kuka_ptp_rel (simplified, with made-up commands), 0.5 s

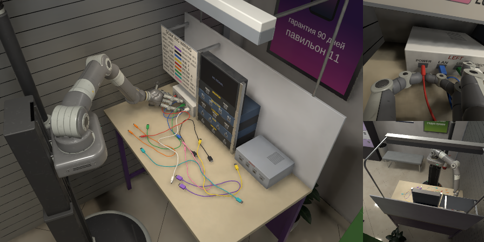R joints -66 86 -15 70 86 -49 77, 644 522 35, 91 10 -41, 15 -98 8, 3, tips 0 -15 158, 30 102 174, 0 12 160, -30 98 175. Torso joints 951. Camera 146 -994 1338, 25 68 -69, 94 -35 0

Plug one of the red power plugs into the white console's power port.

PTP_REL {A1 -0.41, A2 -0.10, A3 0.10, A4 0.48, A5 0.19, A6 -0.42, A7 0.42}
GRIP(0.0)
SET_thumb({thumb_x 0.0, thumb_y -7.0, thumb_z 1.8})
SET_index({index_x 0.0, index_y 2.0, index_z -0.8})
SET_middle({middle_x 0.0, middle_y 8.7, middle_z 3.4})
SET_ring({ring_x 0.0, ring_y 13.2, ring_z -7.1})
